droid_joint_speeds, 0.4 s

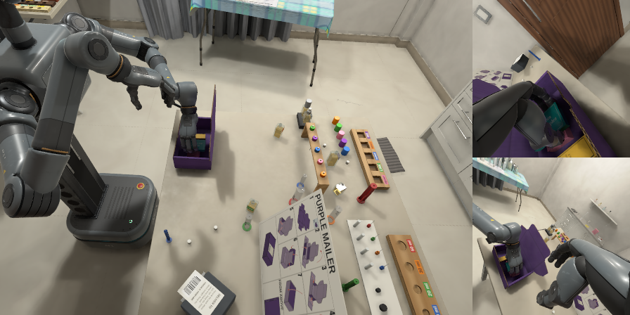R joints 53 70 -7 134 90 -97 39, 458 -159 404, 0 0 -100, 86 50 0, 61, tips 17 8 124, 27 86 125, 6 85 124, -16 86 121. L joints 44 40 -55 107 69 -60 -29, 521 -13 45, 14 1 -99, -1 100 1, 51, tips 17 -14 123, 27 -81 125, 6 -81 125, -15 -77 121. Torso joints 654. Base. Camera 685 -748 941, 3 60 -80, 100 3 6

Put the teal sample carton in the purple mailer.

[0.00, 0.00, -0.01, -0.01, 0.00, 0.00, 0.00, 0.36, 0.000, 0.000, 0.000, 0.000, 0.000, 0.000, 0.000, 0.000, 0.000, 0.000, 0.000, 0.000, -0.01, 0.00, -0.01, -0.02, 0.00, 0.02, -0.03, 0.45, -0.006, 0.024, 0.003, 0.002, -0.017, 0.001, 0.000, -0.008, 0.000, 0.000, -0.004, -0.001, -0.001, 0.000, 0.000, 0.000]
